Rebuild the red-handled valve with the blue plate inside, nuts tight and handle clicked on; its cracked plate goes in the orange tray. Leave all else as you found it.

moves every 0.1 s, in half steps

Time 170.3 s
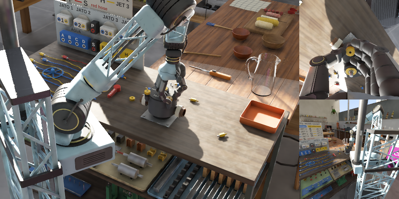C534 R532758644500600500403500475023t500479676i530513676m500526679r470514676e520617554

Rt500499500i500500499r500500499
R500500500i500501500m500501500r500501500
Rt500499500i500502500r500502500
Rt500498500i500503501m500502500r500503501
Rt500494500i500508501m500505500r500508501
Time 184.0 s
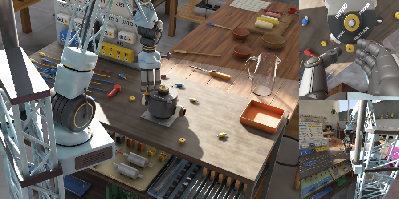C534 R506754658500600500522500402039t500468676i530530678m500530678r470530678e469598591

hold
R500502500501500499500
hold
hold
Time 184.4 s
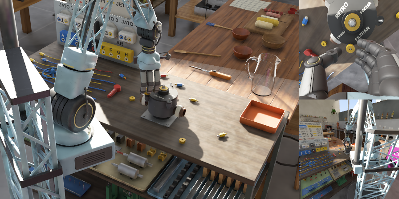C534 R506755658500600500522500402039t500468676i530530678m500530678r470530678e469598592

R501510499
R503522497t500501500i500499500m500498500r500499500
R501524499t500505500i500496500m500495500r500496500
R501516499t500508500i500492500m500492500r500492500
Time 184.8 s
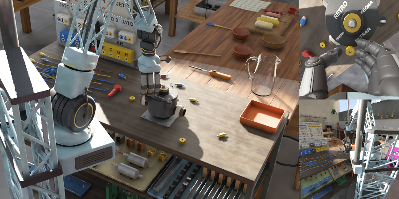C534 R507758658500600500522500402034t500470676i530528678m500527678r470528678e471599594

R499508499t500511500i500489500m500489500r500490500
Rt500501500i500501500m500499500r500501500
Rt500505497i500500499m500498498r500500499
R500500503t500512494i500497498m500493497r500497498
Rt500519492i500491497m500489496r500491497
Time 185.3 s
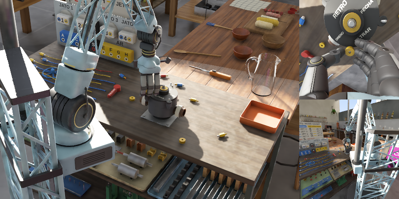C534 R507759658500600500522500402023t500478674i530523677m500525678r470523677e471600595

Rt500516493
Rt500516494i500492498m500484496r500492498
R501498499500494500500m500482495
R499498499500462500500t500515494i500496499
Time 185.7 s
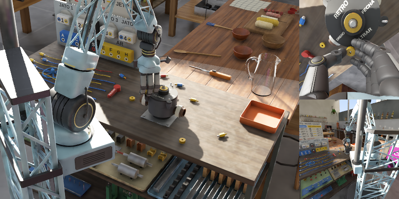C534 R507759658500600500523500403021t500482673i530513674m500526678r470514674e471600595

R497500497500426500500t500516494i500497500m500481495r500497500
R499500496500404500500m500480494
R499500496499398501500r500498500e531502478
R499500496499398501500t500517494i500498500m500479494r500498500
